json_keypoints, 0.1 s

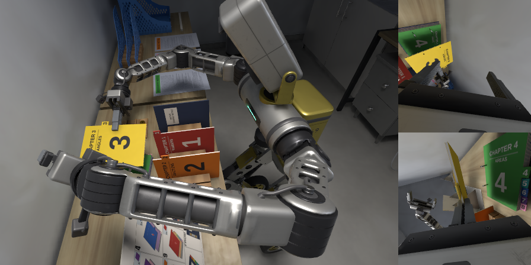R 562 -93 178, 21 92 -32, -7 -32 -95, 3. L 600 163 331, 53 -69 -49, 64 -6 77, 110. Base. Camera 382 503 728, -12 -67 -74, -97 23 -5
{"right": {"points": [537.4, -203.4, 216.9, 563.0, -88.9, 189.1, 561.4, -96.2, 167.0]}, "left": {"points": [536.6, 246.7, 389.2, 641.4, 159.7, 380.4, 558.5, 167.0, 280.6]}, "base": [0.0, 0.0, 0.000]}

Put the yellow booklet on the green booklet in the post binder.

{"right": {"points": [548.1, -201.8, 165.9, 574.9, -86.1, 146.1, 573.8, -90.9, 126.7]}, "left": {"points": [536.8, 247.0, 389.5, 641.4, 159.8, 380.7, 558.4, 167.5, 280.8]}, "base": [-0.2, -0.1, 0.000]}
